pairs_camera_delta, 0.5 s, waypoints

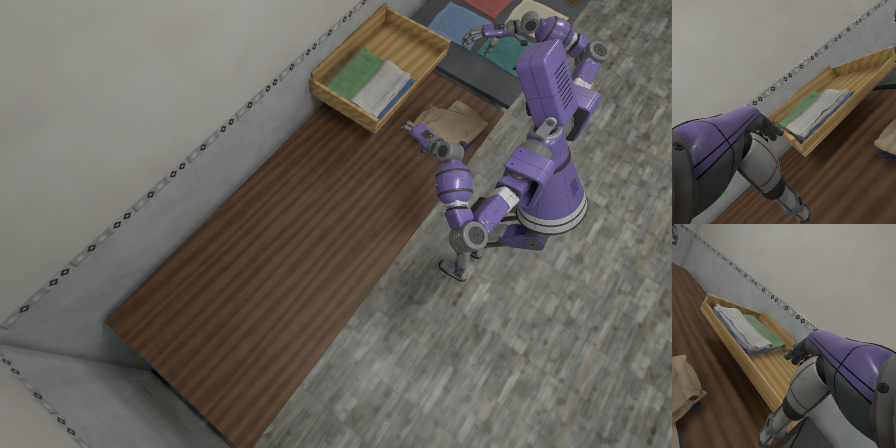R 608 -764 1748, -42 33 84, -90 -26 -35, 96, tips 15 -12 123, 21 106 124, 4 106 125, -13 106 122. L 299 -320 1530, -22 9 97, 49 87 3, 96, tips 15 12 123, 21 -105 124, 4 -106 126, -13 -107 122. Base. Camera 1583, 2 -41 -91

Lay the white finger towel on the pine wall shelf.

done
